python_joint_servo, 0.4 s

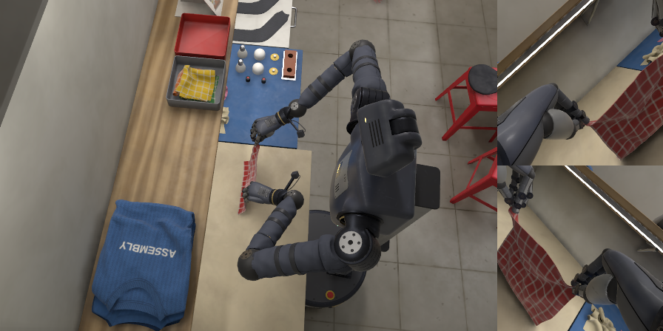R joints 2 70 -51 113 -38 -11 92, 416 -255 233, 31 20 -93, 79 49 37, 0, tips 14 43 125, 22 53 127, 4 49 126, -13 47 122, -28 49 109. L joints 58 14 -120 110 -12 -90 113, 402 -28 232, 36 -7 -93, -91 17 -37, 0, tips 11 -48 122, 21 -48 125, 3 -53 128, -12 -48 121, -27 -49 109. Torso joints 932. Base. Camera 326 516 1784, 6 -39 -92, -98 -19 1
right.servo_j([0.039, 1.225, -0.884, 1.971, -0.670, -0.197, 1.608])
right.gripper.move(0.000)
right.move_thumb(0.014, 0.043, 0.125)
right.move_index(0.022, 0.053, 0.127)
right.move_middle(0.004, 0.049, 0.126)
right.move_ring(-0.013, 0.047, 0.122)
right.move_little(-0.028, 0.049, 0.109)
left.servo_j([1.004, 0.251, -2.100, 1.923, -0.215, -1.566, 1.966])
left.gripper.move(0.000)
left.move_thumb(0.011, -0.048, 0.122)
left.move_index(0.021, -0.048, 0.125)
left.move_middle(0.003, -0.053, 0.128)
left.move_ring(-0.012, -0.048, 0.121)
left.move_little(-0.027, -0.049, 0.109)
torso.move(0.932)
base.move(0.000, 0.000, 0.000)

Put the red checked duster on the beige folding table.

right.servo_j([-0.076, 1.224, -0.856, 1.980, -0.757, -0.222, 1.650])
right.move_thumb(0.017, 0.059, 0.119)
right.move_index(0.020, 0.039, 0.121)
right.move_middle(0.005, 0.043, 0.123)
right.move_little(-0.027, 0.050, 0.110)
left.servo_j([0.924, 0.226, -2.118, 1.909, -0.235, -1.601, 1.968])
left.move_thumb(0.016, -0.059, 0.119)
left.move_index(0.020, -0.039, 0.122)
left.move_middle(0.004, -0.044, 0.124)
